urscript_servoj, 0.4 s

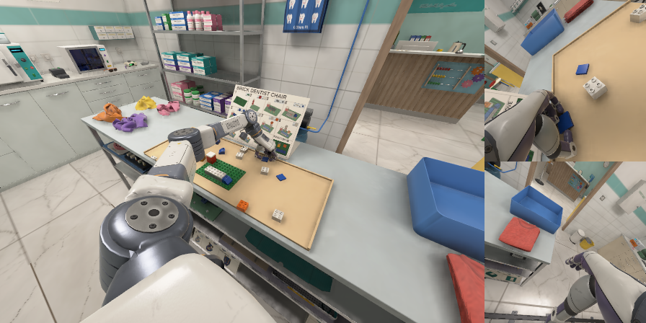R joints -50 79 98 115 94 -100 15, 351 -486 308, 0 0 -100, 100 0 0, 96, tips 15 -12 123, 21 106 124, 4 106 125, -13 107 122, -28 104 102. L joints 66 61 -65 52 114 -74 -76, 588 497 6, 0 0 -100, -52 85 0, 22, tips 17 -21 106, 17 -73 107, 6 -43 74, -10 -40 66, -21 -39 59. Torso joints 655. Base. Head 52 39. Camera 103 67 518, 48 61 -63, 78 -62 0
servoj([-0.8740, 1.3836, 1.7139, 2.0123, 1.6467, -1.7486, 0.2604]) # right
rq_move(0) # right
set_thumb([0.015, -0.012, 0.123]) # right
set_index([0.021, 0.106, 0.124]) # right
set_middle([0.004, 0.106, 0.125]) # right
set_ring([-0.013, 0.107, 0.122]) # right
set_little([-0.028, 0.104, 0.102]) # right
servoj([1.1458, 1.0668, -1.1333, 0.9129, 1.9970, -1.2969, -1.3228]) # left
rq_move(196) # left
set_thumb([0.017, -0.021, 0.106]) # left
set_index([0.017, -0.073, 0.107]) # left
set_middle([0.006, -0.043, 0.074]) # left
set_ring([-0.010, -0.040, 0.066]) # left
set_little([-0.021, -0.039, 0.059]) # left
set_torso([0.655])
set_base([0.000, 0.000, 0.0000])
set_head([0.9013, 0.6818])

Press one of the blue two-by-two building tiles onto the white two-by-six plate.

servoj([1.1502, 1.0699, -1.1333, 0.9192, 1.9930, -1.3002, -1.3159]) # left
rq_move(254) # left
set_thumb([0.018, -0.038, 0.102]) # left
set_index([0.019, -0.058, 0.102]) # left
set_middle([0.006, -0.043, 0.071]) # left
set_ring([-0.010, -0.040, 0.063]) # left
set_little([-0.020, -0.040, 0.056]) # left
set_base([0.000, 0.000, 0.0003])
